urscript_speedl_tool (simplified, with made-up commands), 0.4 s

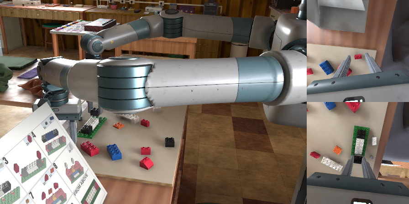R -207 515 1069, 0 100 0, -98 0 20, 30. L -261 525 790, 0 100 0, -100 0 -7, 58. Base. Camera 580, 1 41 91, 100 -3 0

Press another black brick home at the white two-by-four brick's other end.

right: speedl(in_tool([-0.004, -0.001, 0.003, 0.00, 0.00, 0.00]), a=5)
right: rq_move(255)
left: speedl(in_tool([-0.001, -0.007, -0.004, 0.00, 0.00, 0.00]), a=5)
left: rq_move(139)
set_base([0.000, 0.000, 0.000])
